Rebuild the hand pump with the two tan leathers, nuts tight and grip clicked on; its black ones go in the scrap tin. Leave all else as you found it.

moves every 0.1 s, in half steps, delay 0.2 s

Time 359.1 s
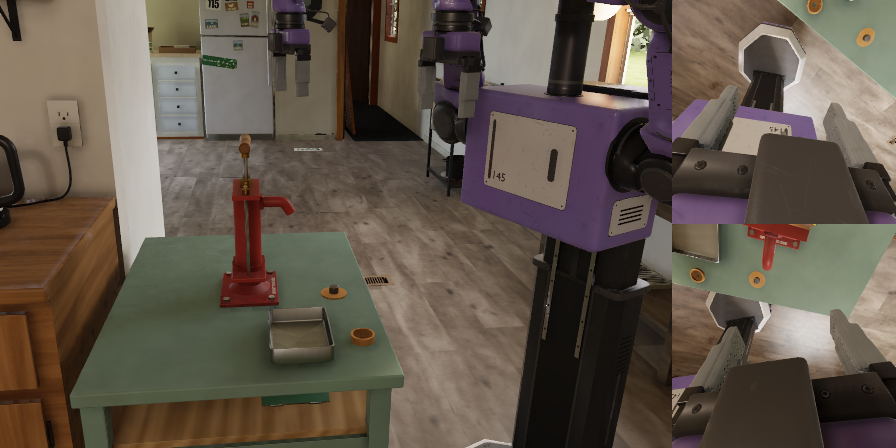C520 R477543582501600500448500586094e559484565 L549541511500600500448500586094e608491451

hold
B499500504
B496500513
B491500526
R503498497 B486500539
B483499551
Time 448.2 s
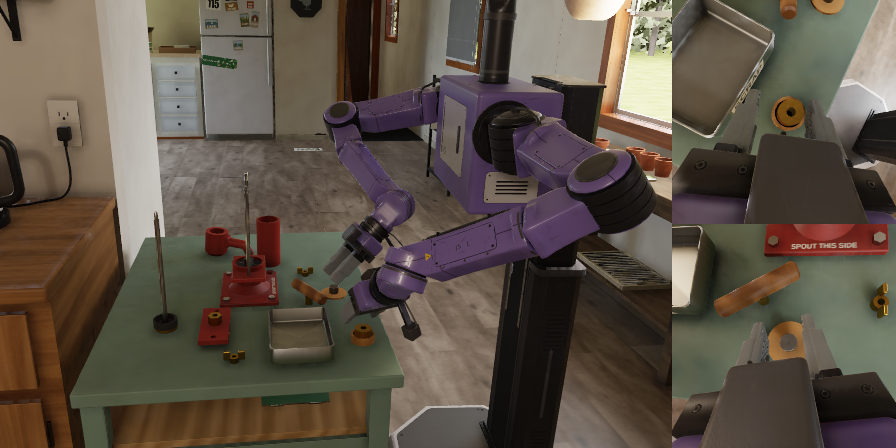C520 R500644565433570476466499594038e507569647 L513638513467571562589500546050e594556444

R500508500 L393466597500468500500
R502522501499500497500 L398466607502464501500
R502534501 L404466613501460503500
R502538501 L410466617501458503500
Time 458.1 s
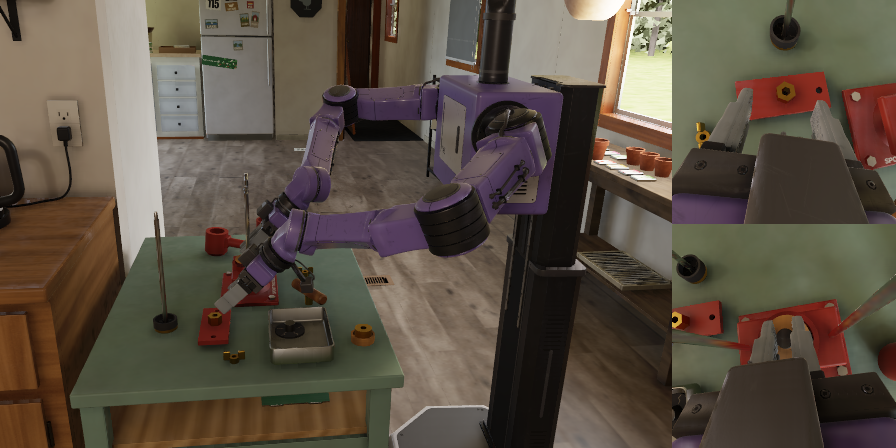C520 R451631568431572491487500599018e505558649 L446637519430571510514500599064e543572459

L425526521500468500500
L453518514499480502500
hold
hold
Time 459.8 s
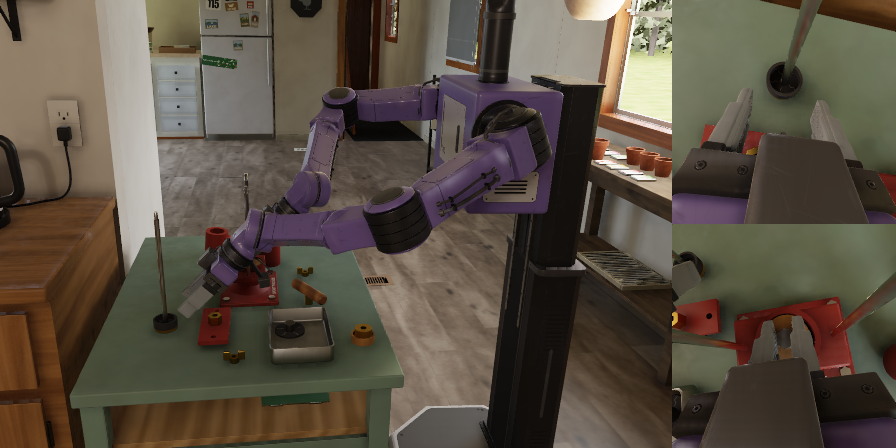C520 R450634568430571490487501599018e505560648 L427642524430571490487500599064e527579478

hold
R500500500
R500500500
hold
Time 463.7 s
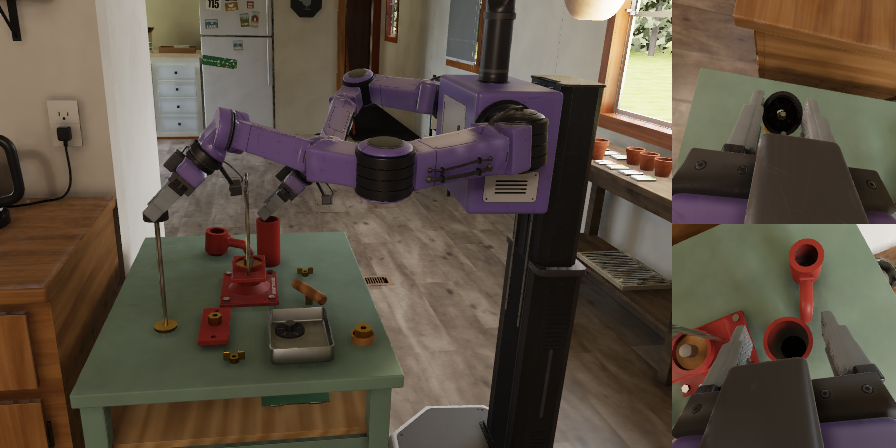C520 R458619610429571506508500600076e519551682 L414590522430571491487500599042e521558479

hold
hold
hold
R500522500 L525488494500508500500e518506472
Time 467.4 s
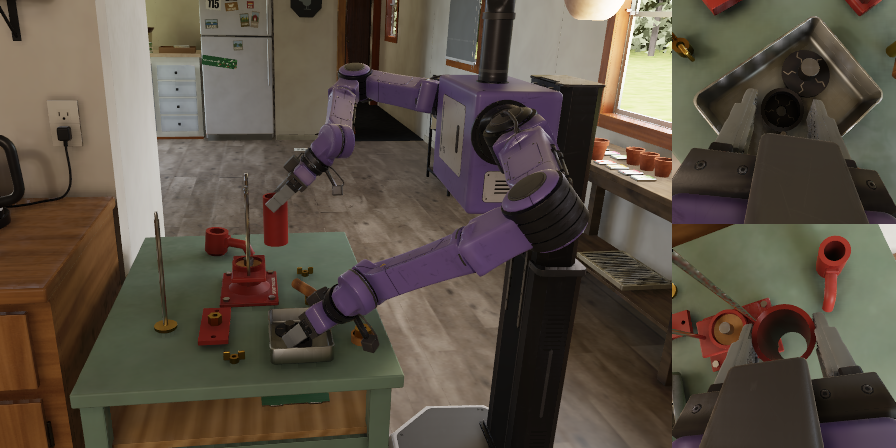C520 R464609595430571500500500600060e514545675 L486649507446571546565499576056e575562444

R465482393499486502500e468506413 L578440499500524500500
R444506417499488502500 L583462524499534502500
R431524443500490500500 L586484544499542502508
R435536467 L584512556500546500500
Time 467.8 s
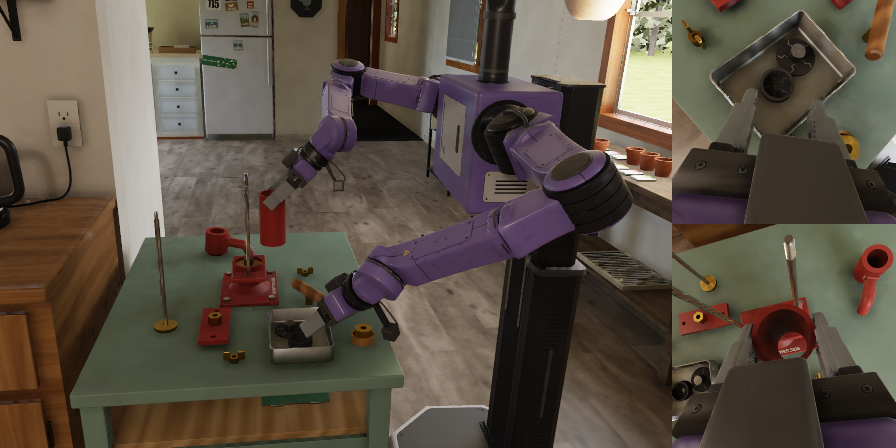C520 R463603576430571494492500600060e509543661 L496639502449571549569499573056e588555443

R449538483 L581532561500546500500
R468528493 L567542557500538500500
L552542545500530500500
L533530528500518500500
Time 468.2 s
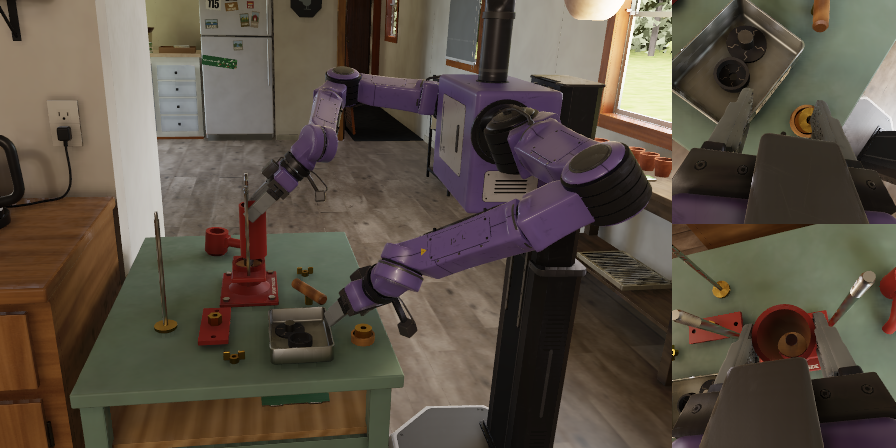C520 R453608569430571491488500599060e506547653 L509639510461571559583500555064e592553444

R501498503499498502500 L518516515500510500500
R501496503
hold
hold
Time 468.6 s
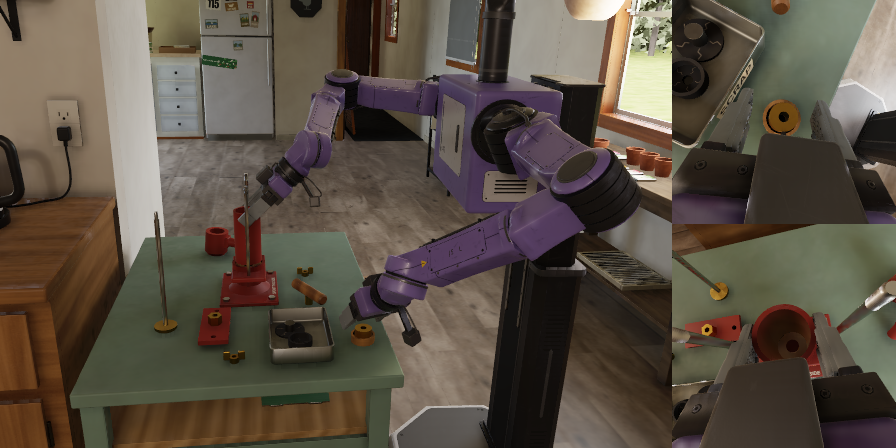C520 R451610568430571491487500599060e506548652 L515644516469571564590500544064e589555443

hold
hold
hold
R504494499 L502498501
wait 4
R502498501
R502502501
R504506501
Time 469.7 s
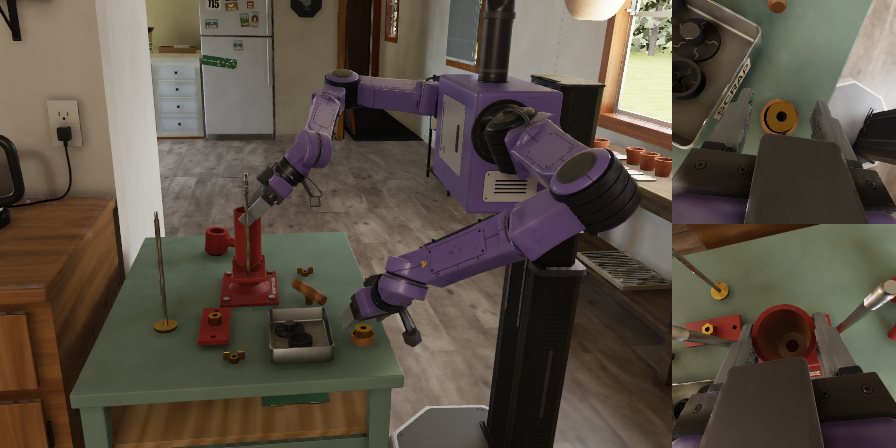C520 R451610568430571490487500599060e506548653 L516644516470571564590500543064e589555443

R504510499
R504510499
R502510501
R502506501
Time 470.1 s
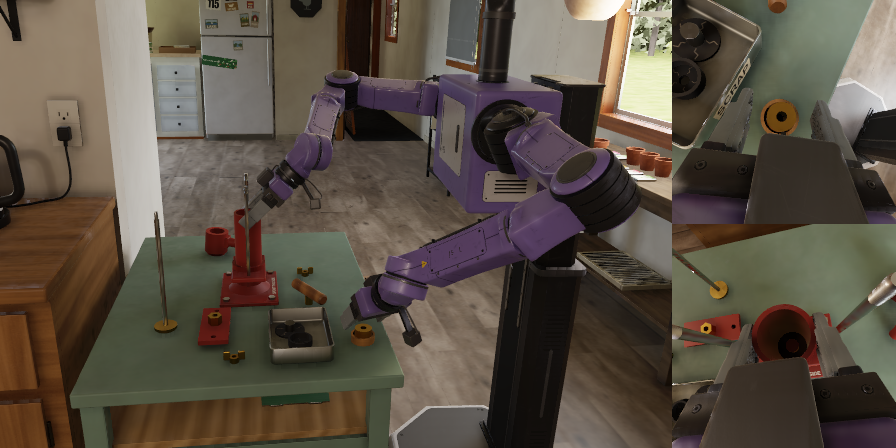C520 R451612568430571490487500599060e506549652 L516644516470571564590500543064e589555443

hold
hold
R502498501500502500510 L502502501
R500502500500502500506 L502516501
L502530501
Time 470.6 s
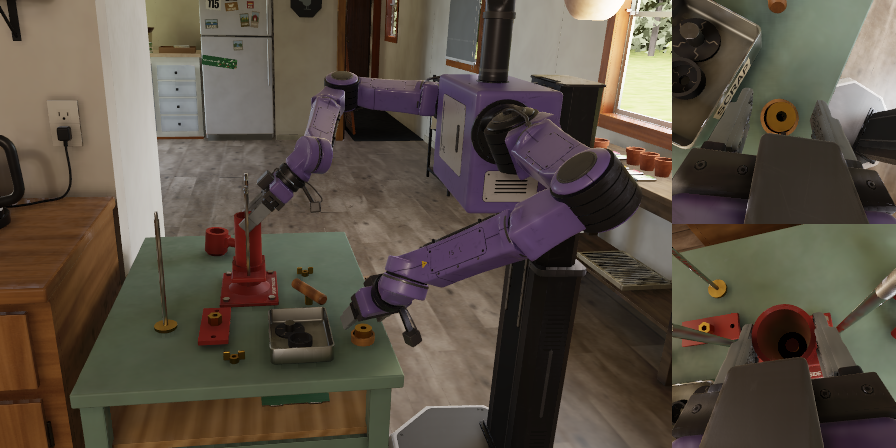C520 R451613568430570490486500599060e506549652 L516644516470571564590500543064e589555443

R500504500 L500540500
R502500501e501506504 L500540500
R518482504e502496511 L500530500
R538464507e505482516 L502516501500500500460
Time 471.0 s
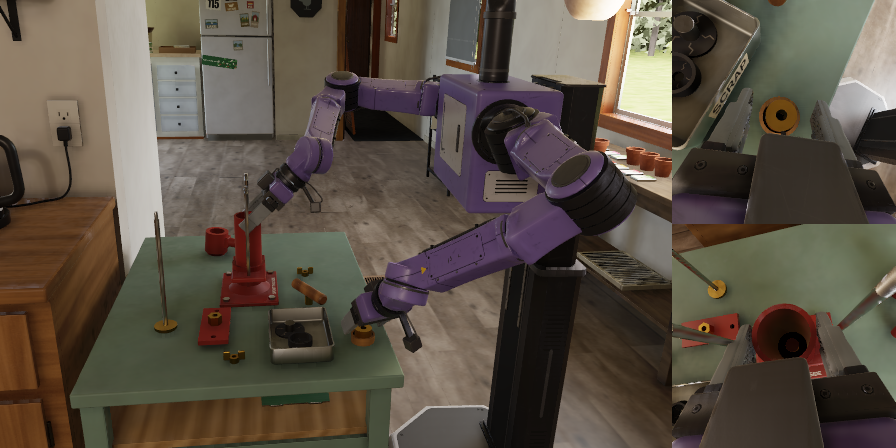C520 R451613568430570491487500599066e506550652 L516648516470571564590500543064e587557443

R557444511e508468526 L500506500499500502460
R569436519e511462529 L500500500499500502460
R567448540501504503500e516462546 L500500500500500500490
R556470565501508503500e521476558 L500500500500500500490
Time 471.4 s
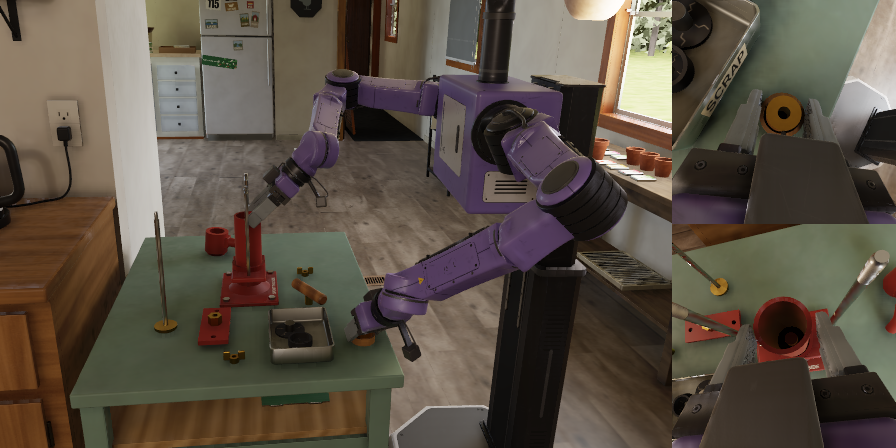C520 R455609569430570491487500599066e506548654 L516651516470570564590500543046e585558443

R534502594501514504500e526496574 L500500500500500500490
R513530612501518504500 L500498500
R489556619501520504500 L500486500
R470570614501522504500 L500472500
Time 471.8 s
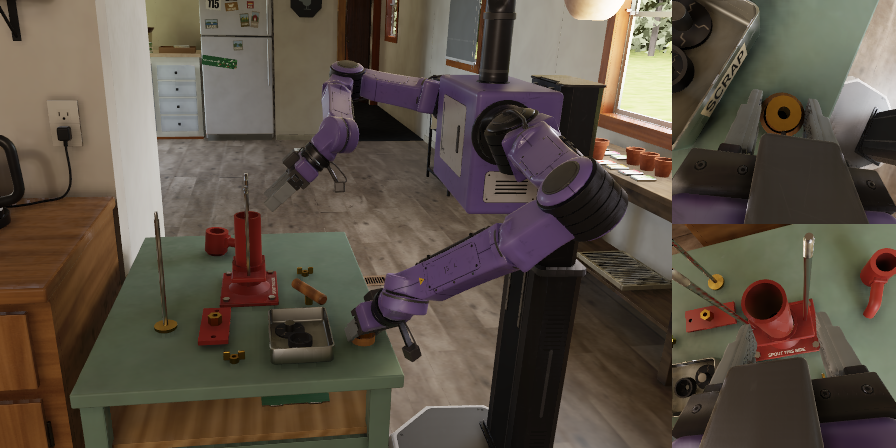C520 R465603577428569493490500600066e509543662 L516651516469570564590500543046e585558443

R455580607501522504500 L500458500
R444584602501522504500e518544536 L500456500
R438586595501522504500e514546528 L500466500e515486499
R435588592501522504478 Le507490498
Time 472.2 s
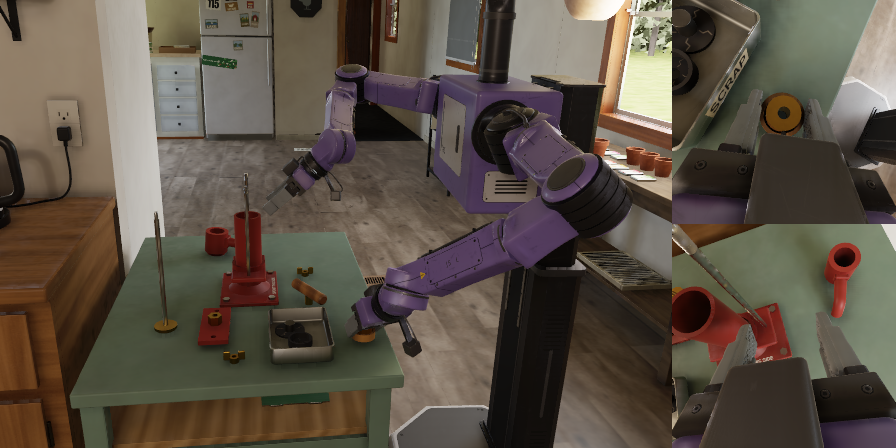C520 R461613596426567501502500600066e513547673 L516648516469570564590500543046e587557443

R432588587501520504500
R435588579501518504500
R446576566501516504500
R457560551
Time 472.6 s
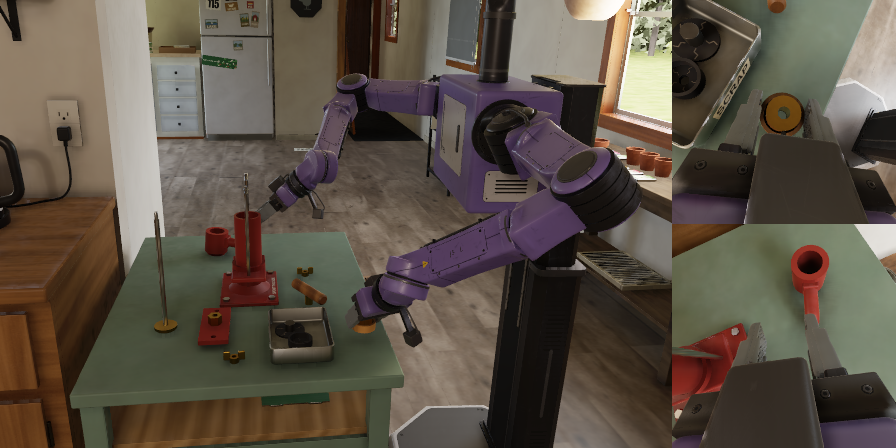C520 R451627610425566510514500599044e515555677 L516644516469571564590500543046e589555443

R475538531499508502500
hold
R496506505500502500500
hold
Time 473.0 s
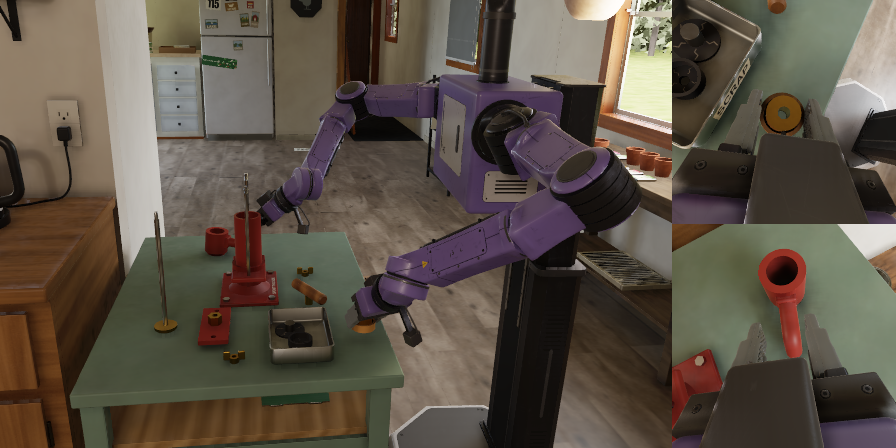C520 R443637619425564516521500598044e515559676 L516644516469570564590500543046e589555443

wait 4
R498500499
hold
hold
hold
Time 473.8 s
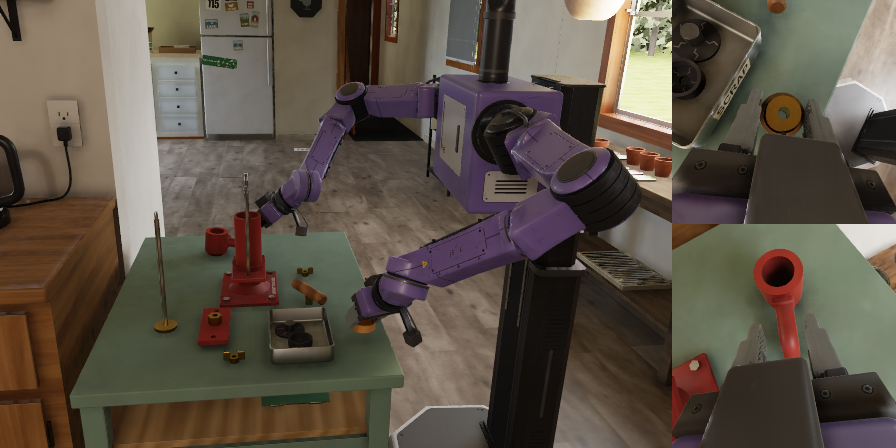C520 R442638620425564517522500598044e515560676 L516644516469570564590500543046e589555443

L483480501500496500500
L460460499500490500500
L431436498500482500500
L408424498500476500500
L391418503500470500500
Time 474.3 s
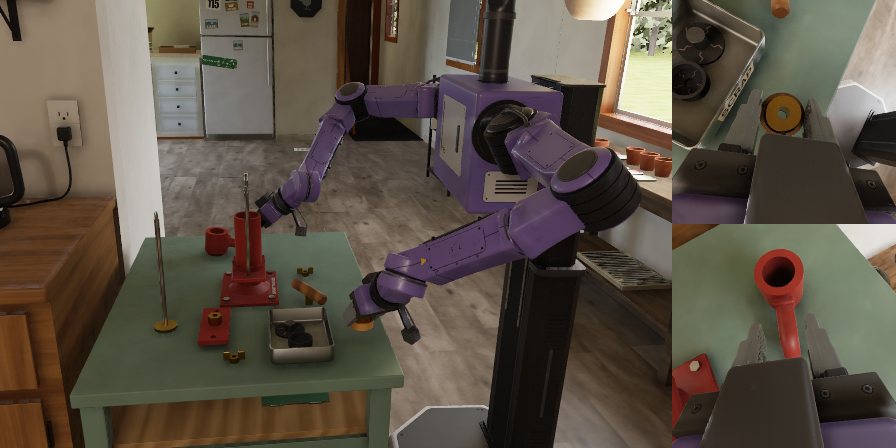C520 R442638620425564517522500598044e514560675 L514642516468570563589500545046e589555443

L382416506500464500500
L379416509500460500500
L379414509500458500500
L378414511502456501500
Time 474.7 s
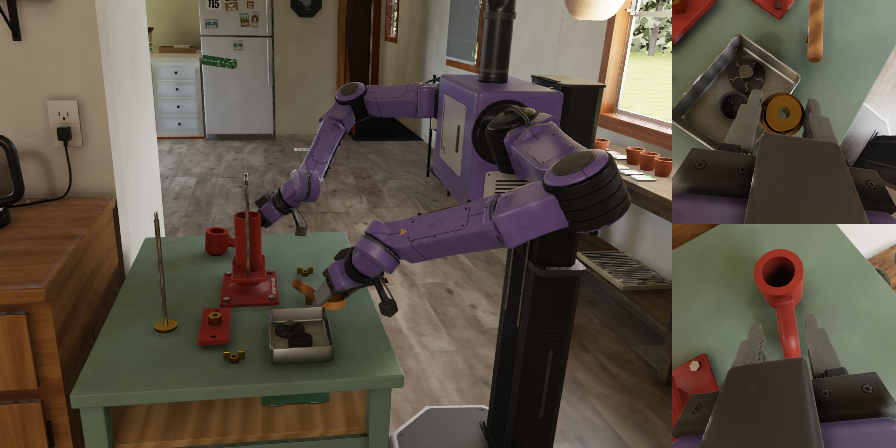C520 R442638620425564517522500598044e514560675 L498630516460571558582500557046e585556443

L378414511501454503500e424516512
L378416511501452503500e416516516
L379416509500452500500e408518523
L380416512502452501500
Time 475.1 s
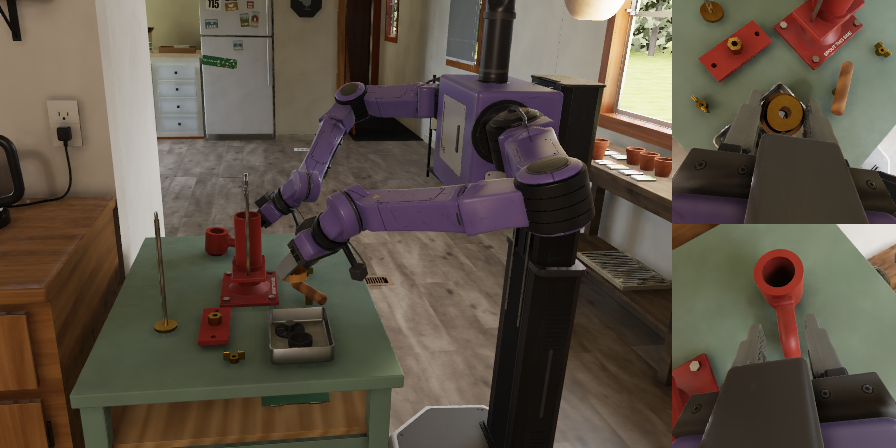C520 R442638620425564517522500598044e514560675 L479617518448571547567500574046e574558444

L380416512502452501500
L382416513501452503500
L382416511499452502500
L382416511500454500500
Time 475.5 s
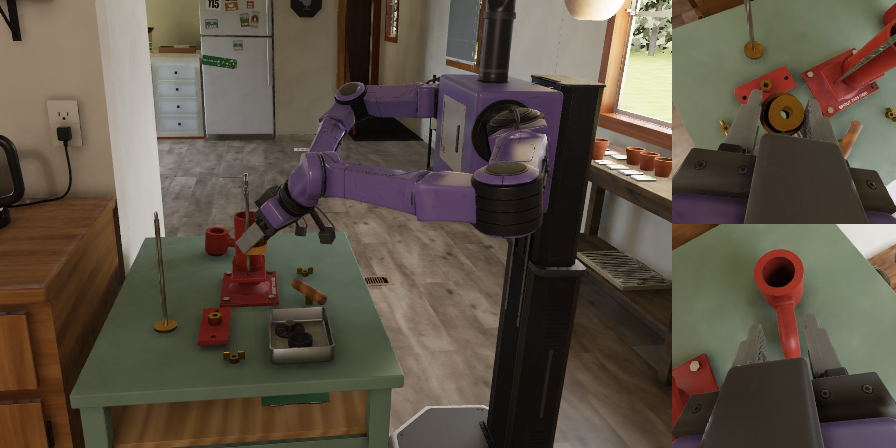C520 R442638620425564517522500598044e514560675 L459604519437571532546500589046e559560448

L382418511500454500500e393480571
L380424512500452500500e393478584
L380432512500452500500e398480594
L384452511500454500500
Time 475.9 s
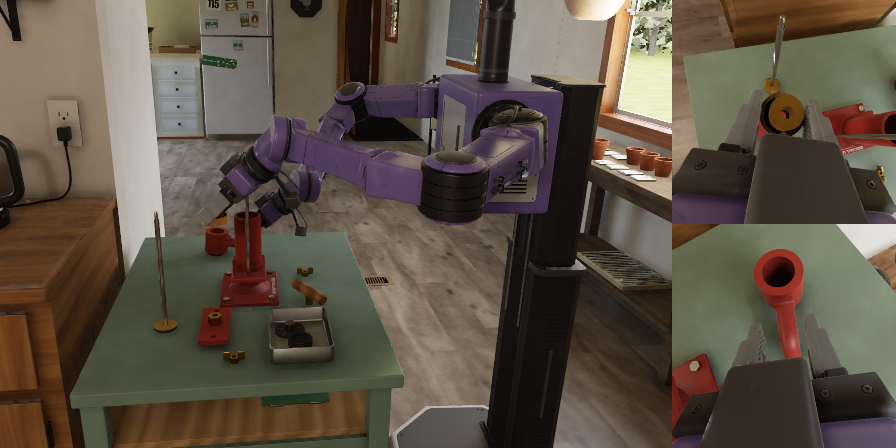C520 R442638620425564517522500598044e514560675 L440591520431571516522500598046e541558457

L395478511500460500500
L422512507499468502500
L447532505499478502500
L472532501
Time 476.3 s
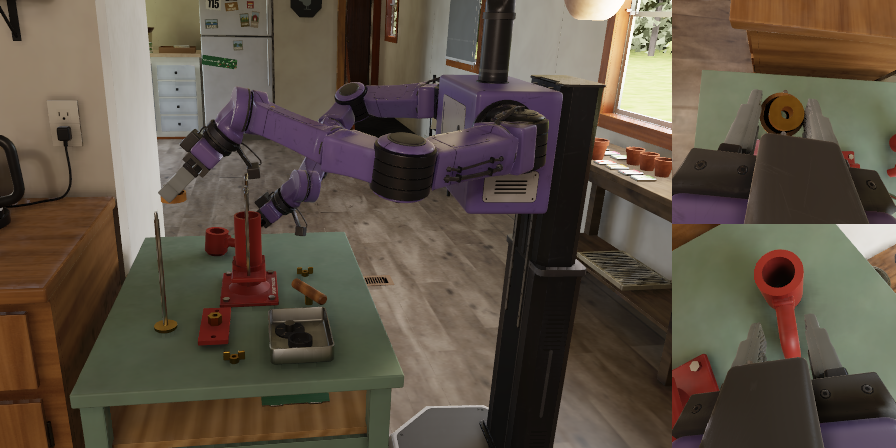C520 R442638620425564517522500598044e514560675 L421582522430571498497499600046e526555472

hold
L498510499
hold
hold
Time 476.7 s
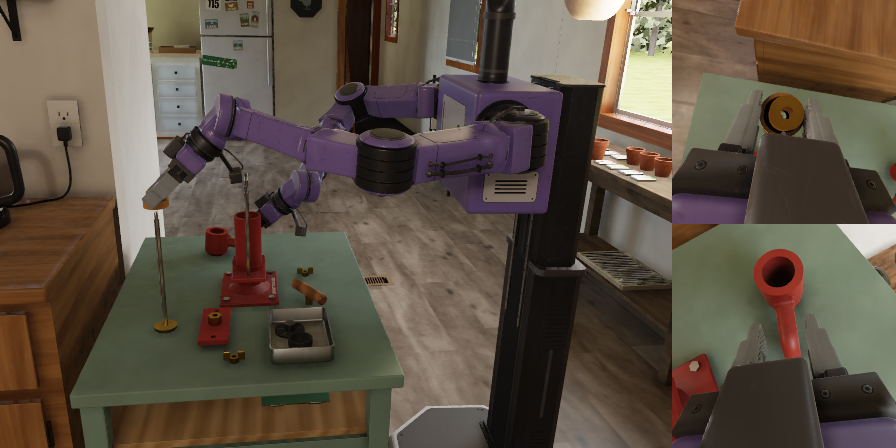C520 R442638620425564517522500598044e514560675 L414586522429570491487499599046e521555479

hold
L500510500
L498520499
L498526499
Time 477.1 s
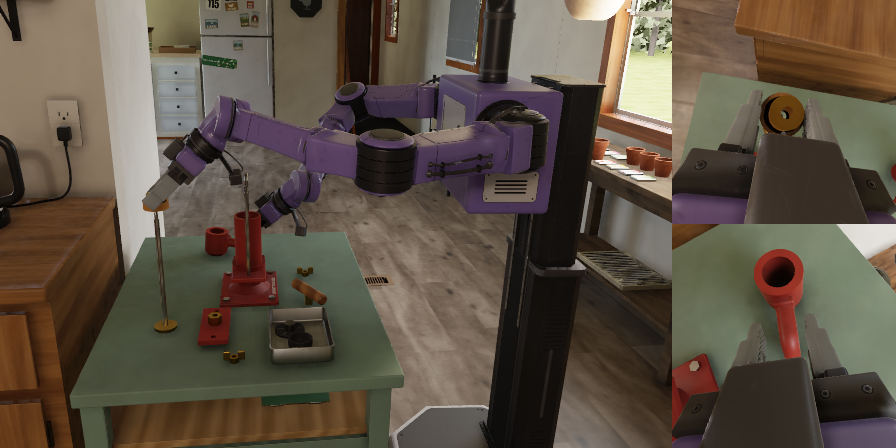C520 R442638620425564517522500598044e514560675 L414587522430570491487500599046e521555479

L500530500e499520502
L500532500
L502538501
L501548498
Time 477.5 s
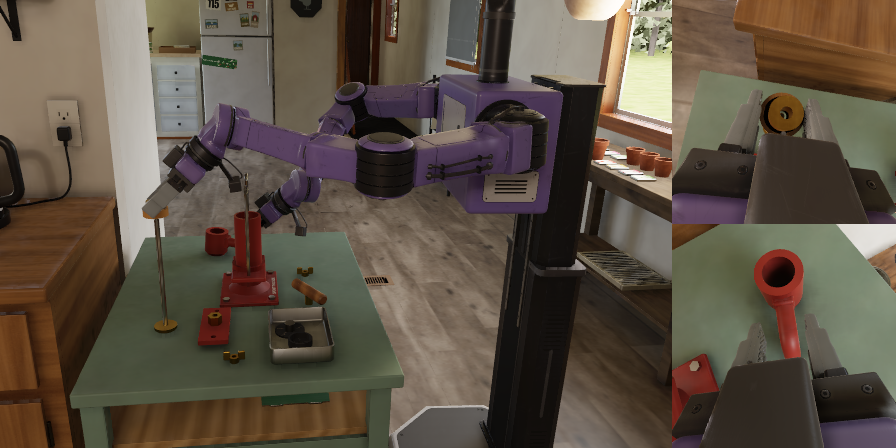C520 R442638620425564517522500598044e514560675 L414591522430571491487500599046e521557479

L503560499
L503576499
L502586501e501534504
L502592501e499538508
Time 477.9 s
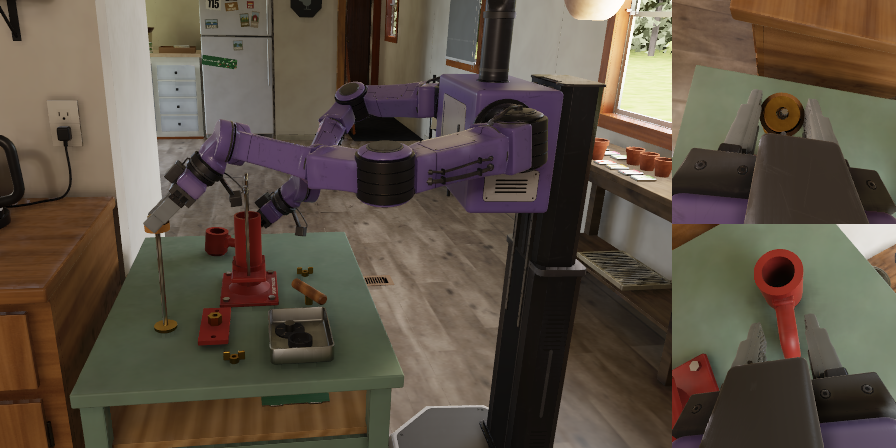C520 R442638620425564517522500598044e514559675 L414599522430570491487500599046e521560479

L502594501e501540509
L502594501500500500500e500538513
L502594501e502538513
L502594501e498538518
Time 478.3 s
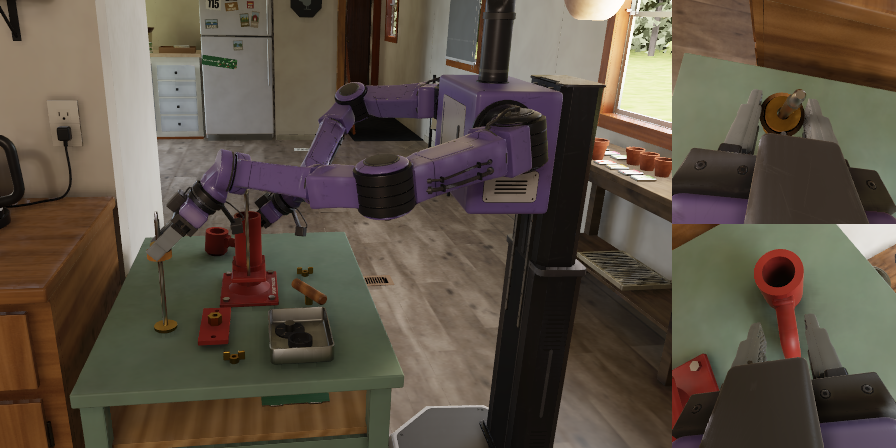C520 R442638620425564517522500598044e515560675 L414614522430571491487500599046e522565480

L502594501e500538519
L504596501e502538520
L504594501e500538523
L503590499e500536525
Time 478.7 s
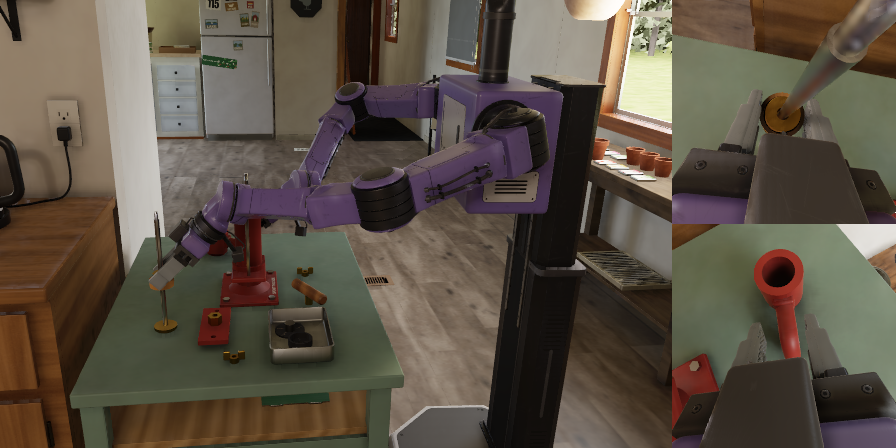C520 R442638620425564517522500598044e515560675 L414629522430571491487500599046e522571482

L502582501e499534527
L503572499
L502558501
L502538501
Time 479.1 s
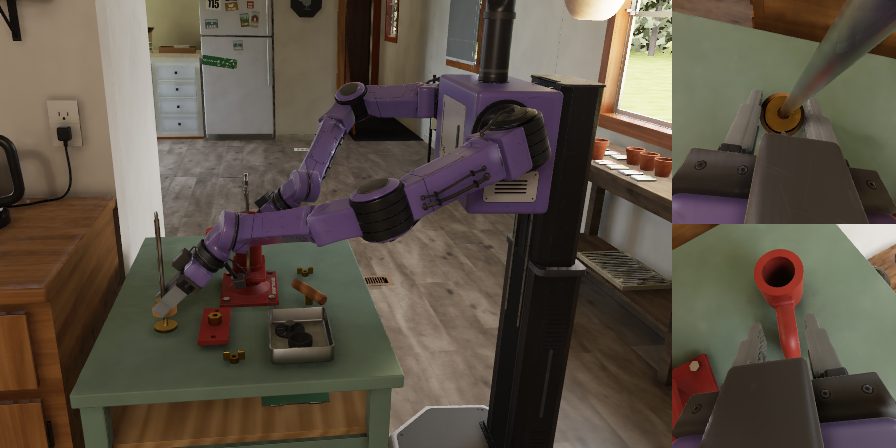C520 R442638620425564517522500598044e514560675 L414643522430571491487500599046e522577486

hold
hold
hold
hold
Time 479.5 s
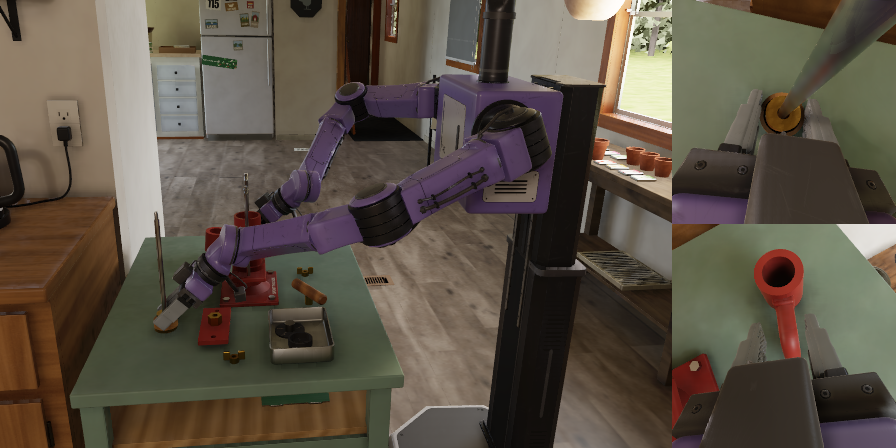C520 R442638620425564517522500598044e514560675 L414649523430570491487500599046e521580489

L501502498500500500518
hold
hold
hold
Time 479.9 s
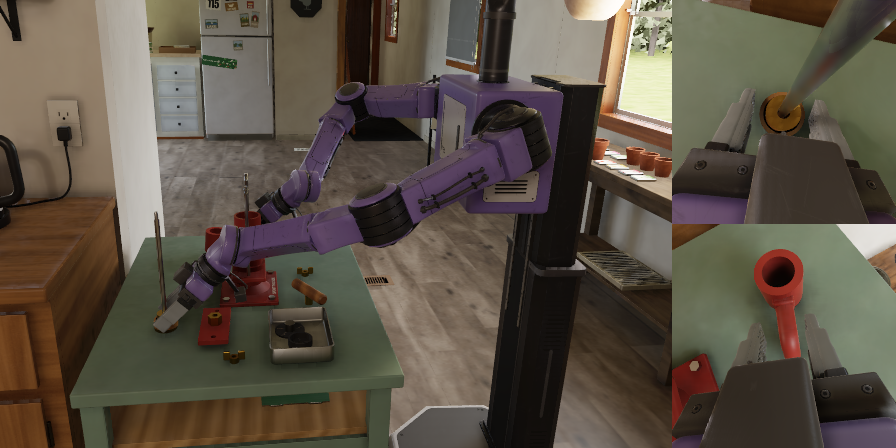C520 R442638620425564517522500598044e514560675 L414650523430571491487500599064e521580489

L510490501
L527474503
L544452507
L559432507
L561412508e524470434
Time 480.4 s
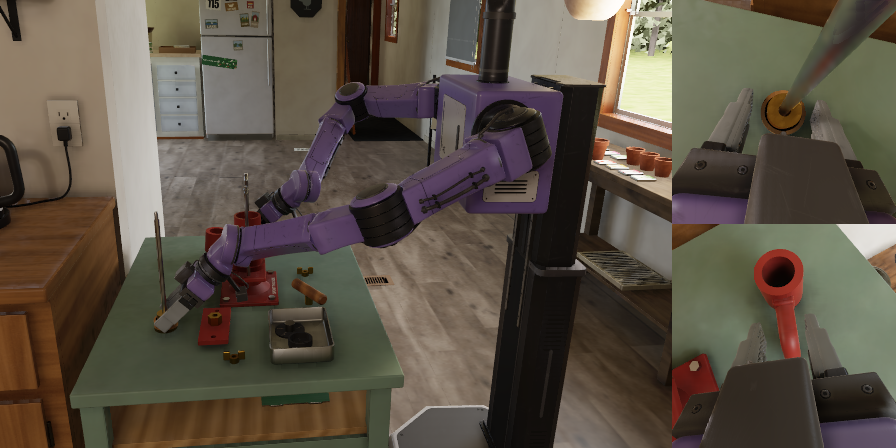C520 R442638620425564517522500598044e514560675 L416649522430571491487500599064e522580488

L553394505e522464440
L540380505e516458453
L526368505e510452463
L515366505e505450474
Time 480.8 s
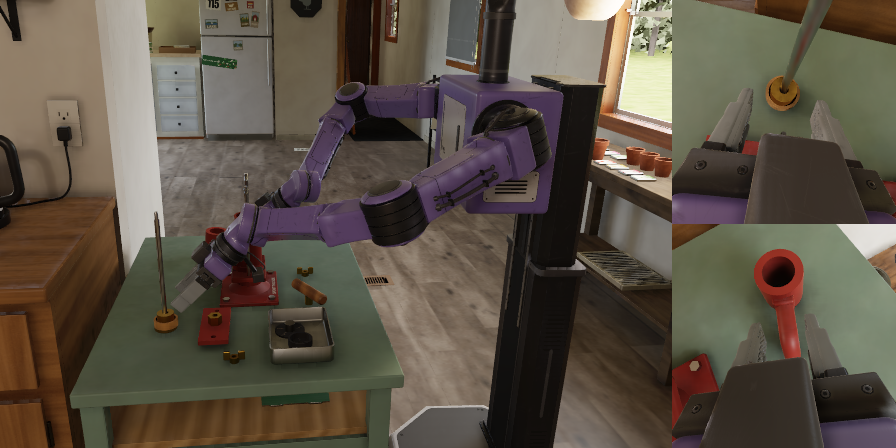C520 R442638620425564517522500598044e515560675 L425636524430570491487499599064e526575477

L506362502499500497500e499450483
L496362501e494448492
L487364500e489448501
L471370499500500500472e483448511
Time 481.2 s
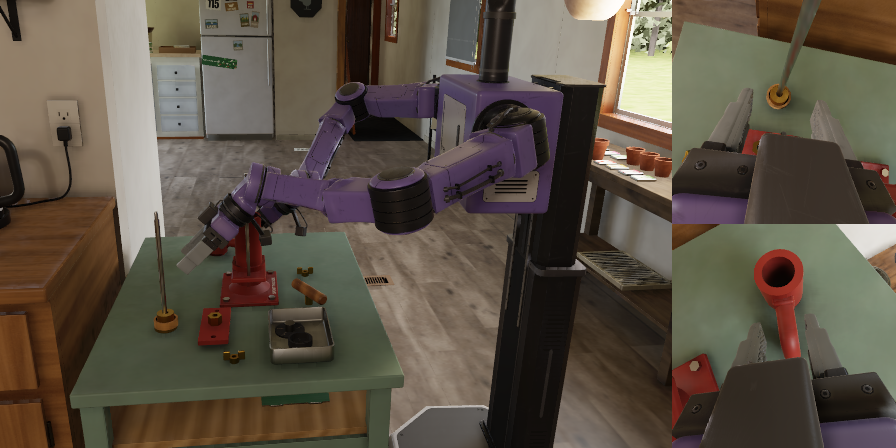C520 R442638620425564517522500598044e514560675 L428616524430570491487500599064e527568472

L451384494e476458526
L437404491
L437432491
L449456493500500500500
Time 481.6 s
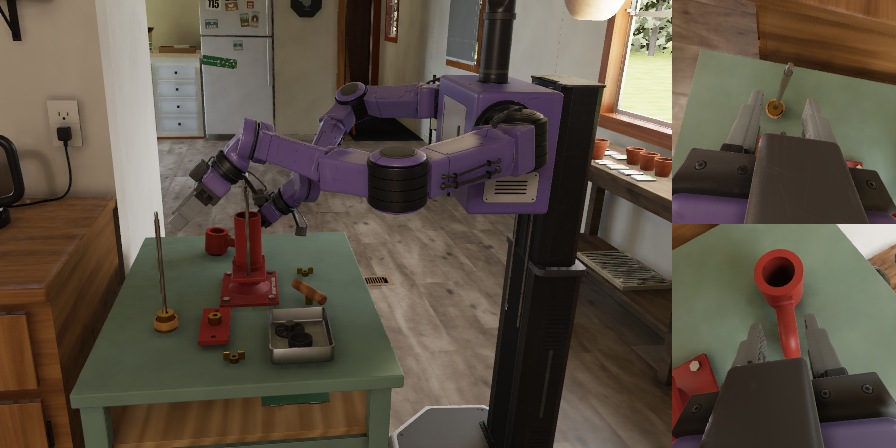C520 R442638620425564517522500598044e515560676 L424595524430571491487500599036e525560473

hold
hold
hold
hold
